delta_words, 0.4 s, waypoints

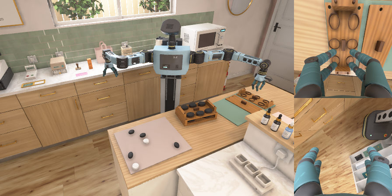R -390 735 1591, 0 100 0, 99 0 -15, 112, tips 19 -66 131, 19 66 131, -19 66 131, -19 -66 131. L 933 795 1339, 0 100 0, -86 0 -51, 30, tips 19 23 131, 19 -23 131, -19 -23 131, -19 23 131. Base. Camera 916, -2 54 84, 100 4 0

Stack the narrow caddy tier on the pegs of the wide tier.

R right 0 tipaway 0 L right 2 down 82 near 9 cw 1 open 1t500500500i500500500m500500500r500500500 B500500500
